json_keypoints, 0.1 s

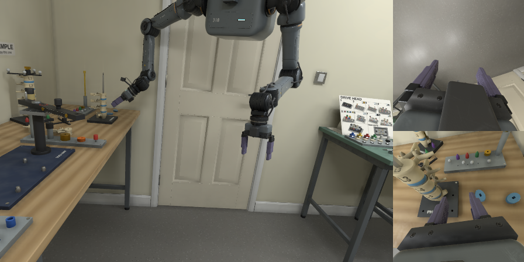R 252 -628 909, 56 -53 -64, -69 -73 -1, 50. L 272 301 884, 0 11 -99, -5 -99 -11, 94. Base. Camera 1137 565 1213, -80 -52 -29, -57 82 11
{"right": {"points": [184.3, -564.6, 985.3, 275.9, -602.3, 909.0, 227.9, -653.2, 908.6]}, "left": {"points": [272.1, 288.7, 1003.3, 269.6, 244.8, 878.0, 275.4, 358.0, 890.1]}, "base": [0.0, 0.0, 0.000]}

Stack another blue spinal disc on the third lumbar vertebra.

{"right": {"points": [170.7, -612.3, 975.7, 263.3, -646.2, 898.8, 217.5, -699.2, 898.9]}, "left": {"points": [272.6, 288.0, 1003.5, 270.0, 244.1, 878.1, 275.9, 357.3, 890.2]}, "base": [0.1, 0.1, 0.000]}
